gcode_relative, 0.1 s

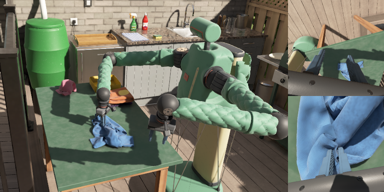R 725 -78 834, -1 0 -100, 71 71 0, 13. L 680 562 1111, 0 -26 -96, 86 -48 14, 51. Base. Camera 1232 1521 1856, -40 -81 -44, -91 41 7

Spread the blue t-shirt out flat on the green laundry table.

T1 G91 G1 X-0.6 Y-1.0 Z-0.1 A-0.1 B0.1 C0.0 S6.1
